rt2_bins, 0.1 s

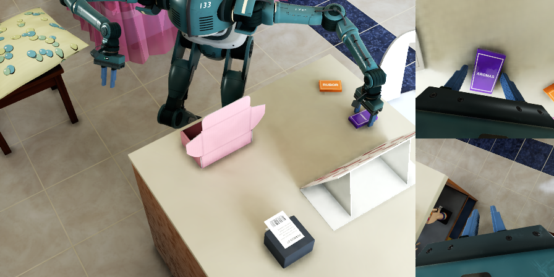R 453 -233 139, 50 1 -87, 1 -100 0, 26. L 207 738 22, 0 0 -100, -68 -74 0, 73. Base. Camera 1609 687 1536, -57 -25 -78, -35 94 -5

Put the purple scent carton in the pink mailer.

0 128 128 128 128 128 128 194 128 127 127 128 128 128 85 128 128 128
